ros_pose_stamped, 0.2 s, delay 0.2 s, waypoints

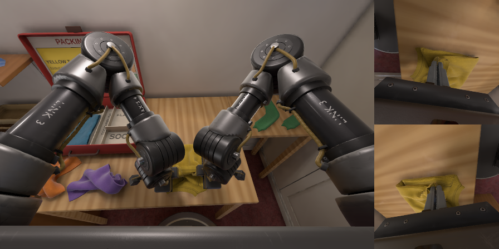R 327 -65 61, 23 12 -97, -97 -2 -23, 3. L 318 65 60, 24 -10 -97, 97 4 23, 3. Base. Head 0 52. Camera 126 0 625, 62 0 -79, 0 -100 0
right_pose: {position: {x: 0.3267, y: -0.0647, z: 0.0607}, orientation: {x: -0.712, y: 0.689, z: -0.041, w: 0.124}}
right_gripper: {position: 0.0026}
left_pose: {position: {x: 0.3175, y: 0.0651, z: 0.0601}, orientation: {x: 0.690, y: 0.713, z: 0.047, w: 0.120}}
left_gripper: {position: 0.0028}
base: {forward: 0.0000, left: 0.0000, turn_left: 0.000}
head: {pan: 0.002, tilt: 0.906}

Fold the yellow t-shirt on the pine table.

right_pose: {position: {x: 0.3234, y: -0.0646, z: 0.0377}, orientation: {x: -0.712, y: 0.688, z: -0.046, w: 0.130}}
right_gripper: {position: 0.0000}
left_pose: {position: {x: 0.3150, y: 0.0657, z: 0.0374}, orientation: {x: 0.689, y: 0.712, z: 0.051, w: 0.128}}
left_gripper: {position: 0.0053}
base: {forward: 0.0011, left: 0.0000, turn_left: 0.000}
